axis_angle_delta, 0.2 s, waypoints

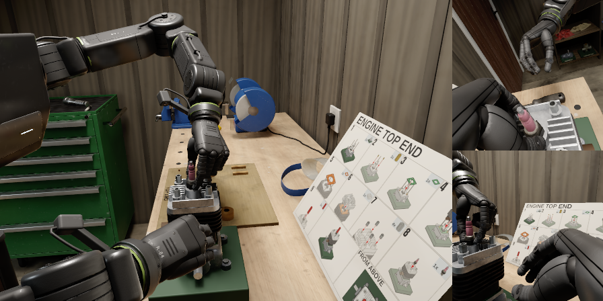R 481 -97 176, -18 76 -63, 79 49 36, 11, tips 13 27 105, 18 51 105, 3 51 105, -10 52 102, -23 53 92. L 460 44 197, -27 -20 -94, -58 81 -1, 8, tips 14 -24 104, 13 -53 105, 6 -37 54, -8 -34 48, -18 -34 44. Base. Camera 625 -479 462, -18 92 -35, 98 18 -4

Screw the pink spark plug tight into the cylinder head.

right position: 0.1 -0.1 -0.1; rotation: 0.75 0.59 0.29 0.1; index: 0.0 0.1 0.0; middle: 0.0 0.0 0.0; ring: 0.0 0.0 0.0; little: 0.0 0.0 0.0
left position: 0.1 0.0 0.0; rotation: -0.02 0.01 -1.00 32.5; gripper: 0.0; thumb: 0.0 -1.5 -0.4; index: 0.3 1.5 -0.5; middle: 0.0 0.0 0.0; ring: 0.0 0.0 -0.1; little: 0.0 0.0 0.0
base: 0.0 0.0 0.0
